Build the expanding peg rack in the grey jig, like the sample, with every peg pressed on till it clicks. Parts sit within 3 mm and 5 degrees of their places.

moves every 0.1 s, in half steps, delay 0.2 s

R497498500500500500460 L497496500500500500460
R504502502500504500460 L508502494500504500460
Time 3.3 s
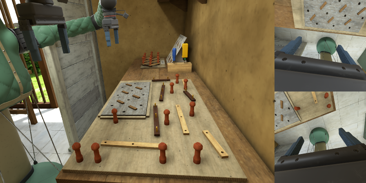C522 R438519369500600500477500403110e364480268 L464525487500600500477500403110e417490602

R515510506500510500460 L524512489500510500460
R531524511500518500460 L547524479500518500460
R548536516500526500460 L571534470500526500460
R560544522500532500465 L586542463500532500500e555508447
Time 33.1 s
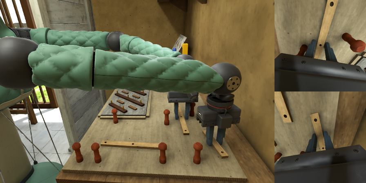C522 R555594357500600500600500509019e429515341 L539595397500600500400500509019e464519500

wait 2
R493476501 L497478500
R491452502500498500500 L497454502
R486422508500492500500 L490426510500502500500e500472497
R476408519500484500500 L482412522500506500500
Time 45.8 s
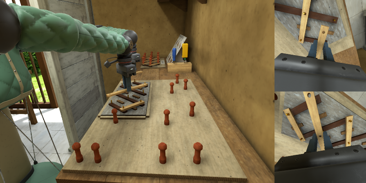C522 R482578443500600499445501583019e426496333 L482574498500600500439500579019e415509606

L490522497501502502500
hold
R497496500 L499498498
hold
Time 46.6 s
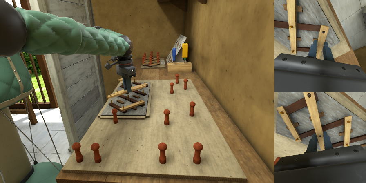C522 R482579444500600499443501582019e426497334 L476579498500600501443500582019e414511607

R498496497
R498496497
hold
hold
R497508500 L498506501
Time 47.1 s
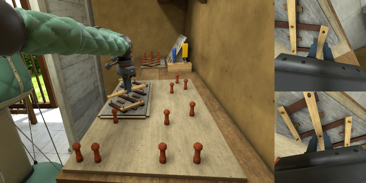C522 R482579444500600499443501582019e426497333 L477579498500600501443500582019e414511607

R497516500 L498514501
R497520500 L500518500
R497516500 L500516500
R497518500 L499518498
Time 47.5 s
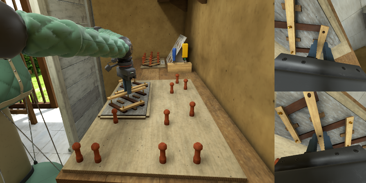C522 R482582444500600499443501582019e426498334 L477582498500600501443500582019e414512607

R497520500 L497520500
R499520498 L496520498
R499516498 L497516500
L499508498
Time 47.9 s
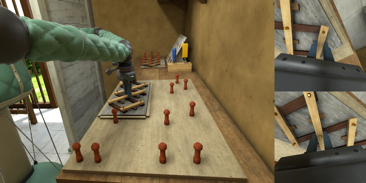C522 R481587444500600499443501582019e426501334 L477587499500600501443499582019e414513606

hold
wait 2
R496500498501500502511 L496496498500500500511
hold
hold
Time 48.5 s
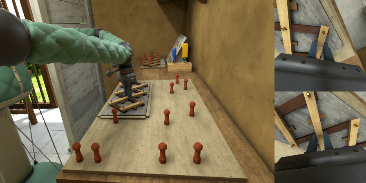C522 R482588444500600499443501582019e426502334 L477588499500600501443500582019e414514606

hold
R500486497 L500486497
R502468496 L505468496499498498500
R509450483500494497500e504498505 L521450488499492498500e520484484
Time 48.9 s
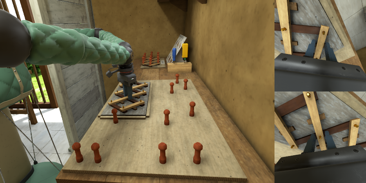C522 R481589444499600500443500582030e426502334 L477588498500600501443499582030e414514606

R523438464502486499500e493476488 L546442474500484500500e540482464
R540442438500478500500e490478480 L572446459500478500500e558486444
R555462421500472500500e487494474 L587464452500472500500e569496433
R559484413500468500508 L597478449500468500508e573498425
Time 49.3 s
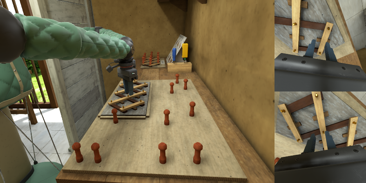C522 R485578439500600500438500578030e424496329 L484579495500600500437500578030e421510601

R562492411500466500500 L599490448500466500500e574500419
R564494409500466500500 L599492448500466500500
R562496411500466500500 L599494448502466499500
R562496408499464498500 L599496448500466497500
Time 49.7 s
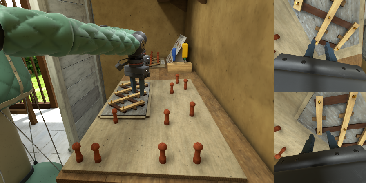C522 R498576421499600500421500562038e421497322 L505575485499600500421500561038e434509587

R562496408499464498500 L601496447500466497500e563506405
R561496412500466500500 L597498449499468498500e559504403
R554496420502470499500 L590496453499470498500
R547496433500474497500 L576496461500474497500
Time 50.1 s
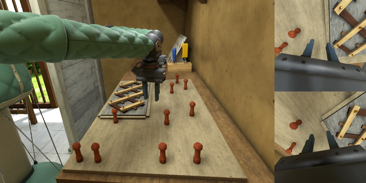C522 R512575402500600500408500540038e419500318 L526575474499600500408499540038e446509569

R533496451499482498500 L553496471500482497500
R517496474499490498500 L530496484502490499500
R506496488 L511496494
R499496496500498500500
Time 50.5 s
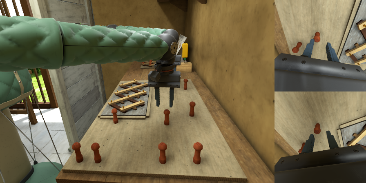C522 R521575390500600500403500525038e418501317 L541575466500600500403500525038e452510558

L497498500499500498500
hold
hold
hold
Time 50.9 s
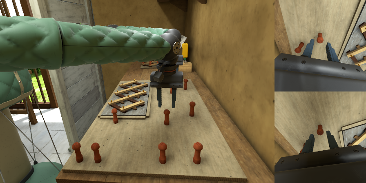C522 R522575389500600500403500523038e418501317 L542575466500600500403500524038e452510557

hold
R497496502 L496494498
hold
hold
hold
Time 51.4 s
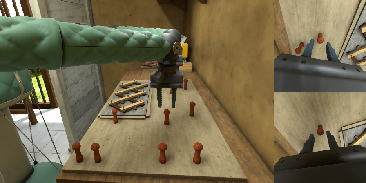C522 R522575389500600500403500523038e418501317 L542575466500600500403500524038e452510557

R498508497 L499508498
R498520497 L499520498
R498532497 L497534500
R497536500 L497536500502498499500e510520477
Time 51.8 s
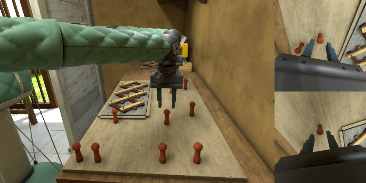C522 R522577389500600500403500523038e418503317 L542577466500600500403500524038e452511557

R497530500 L497530500
R496518498 L498518497500500500500
R496506498 L496508498
hold
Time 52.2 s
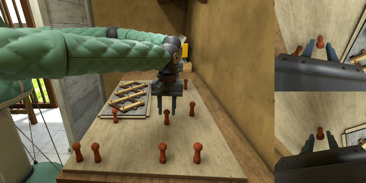C522 R522584389500600500403500523038e419506317 L542584466500600500403500523038e452513556

hold
R499496498499500498462 L497496500500500500462
hold
L499496498
hold
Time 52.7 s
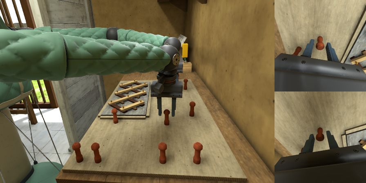C522 R522584389500600499403500523038e419506317 L541585466500600500403500523038e452514556

hold
hold
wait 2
R496478501 L496476501
R492456506502496499500 L490454503502496499500
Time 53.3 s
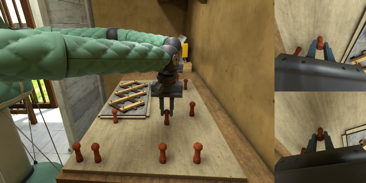C522 R522584389500600499403500523022e419506317 L542585466500600500403500523023e452514556

R482432522502490499500 L474432513502490499500
R468422540500484500500e510472520 L456424525500484500500e488476530
R454432564500474503500e513474526 L432430540500474500500e473474549
R445450582501466502500e515482529 L417450550498466501500e464486561
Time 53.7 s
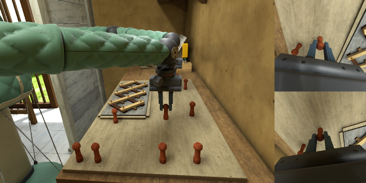C522 R520575392501600500402501519022e418499317 L538575468500600501402500519023e450509562

R438472592500462500500 L406472556498462501500e459498570
R438484592500462500500 L405486557500462503500e454506571
R438494587501464502500 L409494553501464502500e457504562
R444498577501468502500 L417498547501468502500
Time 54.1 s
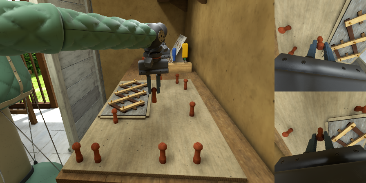C522 R508566410501600499400501494022e420494320 L521566479501600500400501495023e439506580

R456500560501476502500 L433500535501474502500
R469496542500482500500 L453496524501482502500
R484498518 L476496511
R492498506 L491498502
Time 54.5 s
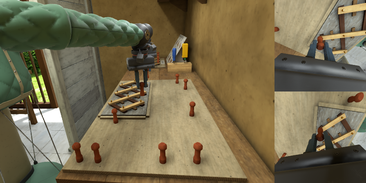C522 R498566424500600500403500474022e422495325 L506566488501600500404501474023e431506590

L498498497500500500500
hold
R499498498 L497498500
R499512498 L497510502
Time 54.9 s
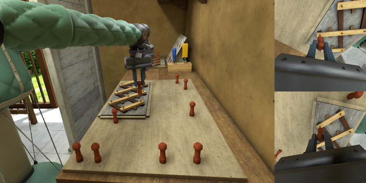C522 R497566426500600500404500471022e422495325 L505566488500600501404500472023e430506591

R499526498 L496524501
R499532498 L497530500
R499526498 L499528498
R497520500 L497520500
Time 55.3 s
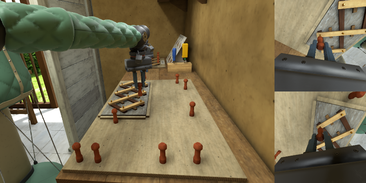C522 R497570426500600500404500471022e422497325 L504570489500600500404500472023e430508591

R497516500 L496514498
R497514500 L496514498
R497516500 L499516498e508508491
R497520500 L499520498498500501500e508506491
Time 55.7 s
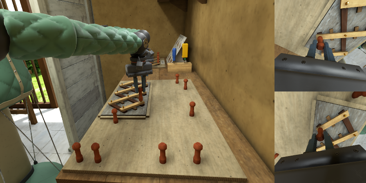C522 R498574426500600500404500471022e423499326 L504574489500600501404500472023e430510591

R499524498 L499522498
hold
hold
L497512500
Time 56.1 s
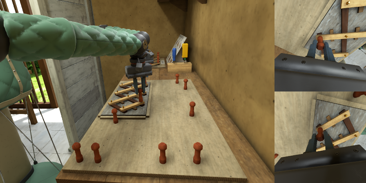C522 R497577427501600500404500471023e423501326 L504577489501600500404501472023e430510591

hold
hold
R498504497 L497504500
R498498497500500500515 L497498500500500500515
L497496500
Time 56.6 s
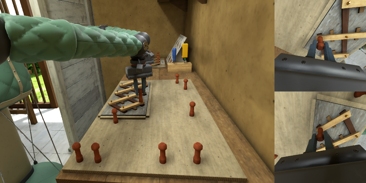C522 R498577427500600500404500471022e423501326 L505577489500600500404500472023e430510591

hold
R494492499
R494488499 L493488498
R496474498 L493474498
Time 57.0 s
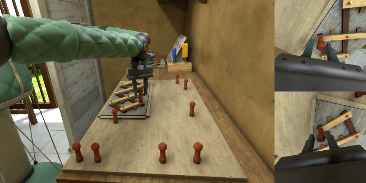C522 R498577426500600500404500471037e423501326 L505577489500600500404500472038e430510591

R498458494500498500500 L499456496500498500500
R507438477500492500500 L510438477500492500500
R517434456502484499500 L523432452500484500500
R530450425502476499500 L536450423500474500500e561482422
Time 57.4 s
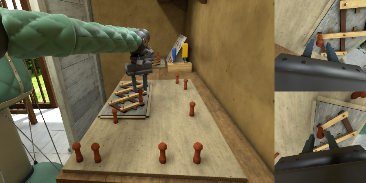C522 R498569425500600500405500469037e422497324 L505569487500600499405500470038e431507590

R537478405500470500500e486504473 L547478405500468500500
R543494395500466500500e487508474 L554492397502466499500
R543496395500464500500 L554498397500464500500
R542498398500464500500 L551498399500464500500
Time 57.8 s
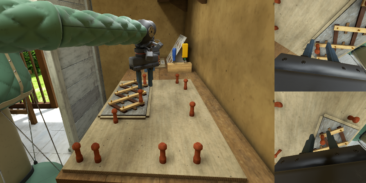C522 R506563407500600500413500450037e417495316 L515563470500600500413500450038e443504574

R542496398500464500500 L551496399500464500500
R541496397499464498500 L551494399500464497500
R540496395499464498500 L549494398500466497500e546504380
R541498397500464500500 L549496398499466498500e544502371
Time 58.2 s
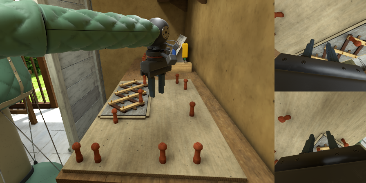C522 R516563386500600501429500429037e413497309 L527563448500600500430500429038e454504553

R543498395500464500500 L553496395499464498500
R542498398499466498500 L554496400499464498500
R541498397499464498500 L552496398500464497500
R542498398499464498500 L551498399500466497500
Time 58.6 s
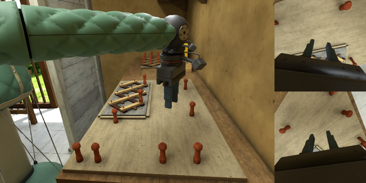C522 R525563364500600501450500414037e411499306 L538563427499600500450499413038e461504529

R540504402499466498500 L548504402499466498500e514516346
R533528418499472498500 L541526420500472500500
R524550440500478500500 L532548440500478497500
R511556471500488500500 L517558469500488497500
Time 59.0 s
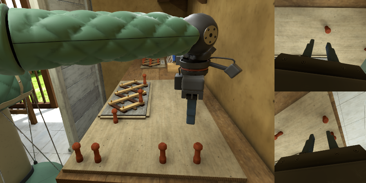C522 R534566343500600501472501404037e411502306 L549565406499600500472500404038e464505503

R502542493 L507546492
R498518504 L499522506
hold
R497494502
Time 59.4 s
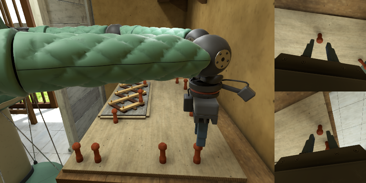C522 R536576339500600501477501403037e412507306 L551575402500600500477500403038e464511497

hold
hold
hold
L498500504
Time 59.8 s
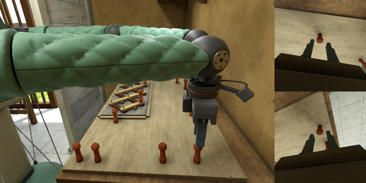C522 R535575339500600501477501403037e412507306 L551575402500600500477500403038e464511496

R499496506 L501500507
R499496506
hold
L497496502
